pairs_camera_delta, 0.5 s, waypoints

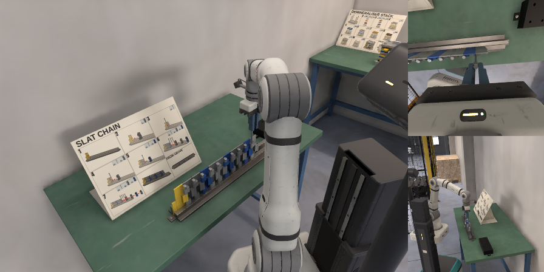R 186 -37 1050, 6 81 58, 74 -43 52, 11. Base. Camera 782, -6 -81 -58

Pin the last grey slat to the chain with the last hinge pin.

position x=+4 y=+38 z=+28 rotation rx=+0.2 ry=+0.3 rz=-0.4 grip=-11 | base forward=+0 left=+0 turn_left=+0.0
